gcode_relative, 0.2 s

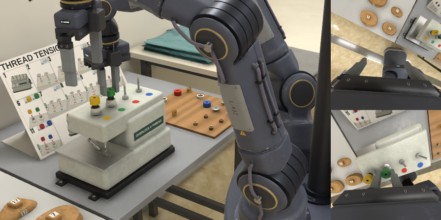R 515 -97 241, 0 0 -100, -60 -80 0, 26. L 424 223 430, 0 0 -100, 0 -100 0, 110. Base. Camera -12 1118 808, 27 -86 -43, -96 -28 -3

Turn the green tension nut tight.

T1 G91 G1 X0.3 Y0.2 Z-0.5 A0.0 B0.2 C-23.7 S15.9
